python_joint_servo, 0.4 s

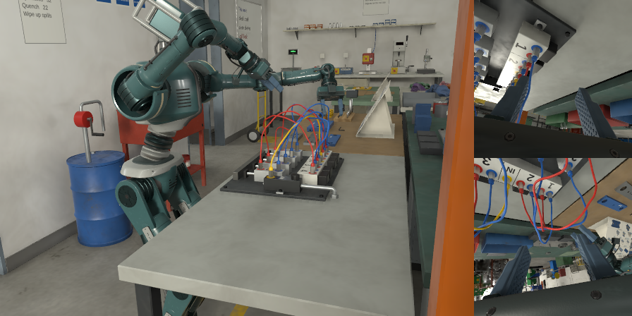R joints 127 8 -99 109 -99 51 -111, 403 148 327, 51 51 -69, -71 71 0, 60. L joints 83 55 -70 48 -65 89 104, 577 421 196, 22 -58 -79, 93 36 0, 60. Torso joints 418. Base. Camera 836 -1325 469, -36 90 -26, 93 37 -3
right.servo_j([2.222, 0.142, -1.726, 1.896, -1.722, 0.897, -1.946])
right.gripper.move(0.060)
left.servo_j([1.442, 0.967, -1.223, 0.829, -1.138, 1.552, 1.808])
left.gripper.move(0.060)
torso.move(0.418)
base.move(0.000, 0.000, 0.000)

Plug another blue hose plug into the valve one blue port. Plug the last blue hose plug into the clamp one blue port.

finish()
